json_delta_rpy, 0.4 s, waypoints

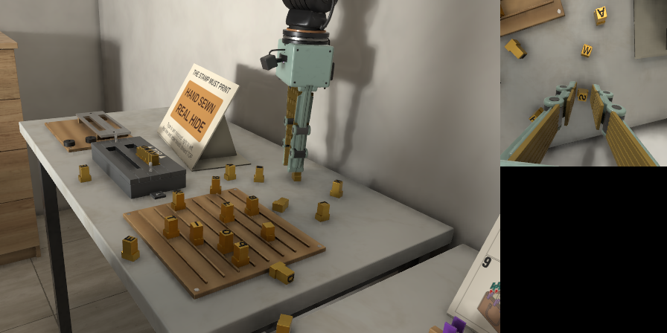R 1054 165 43, 0 0 -100, 41 91 0, 28. Camera 450 -512 369, 55 75 -36, 82 -57 6

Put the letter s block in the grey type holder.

{"arm": {"position": {"x": 0.1, "y": 0.0, "z": -12.0}, "rotation": {"roll": 0.0, "pitch": -0.2, "yaw": 0.0}}}
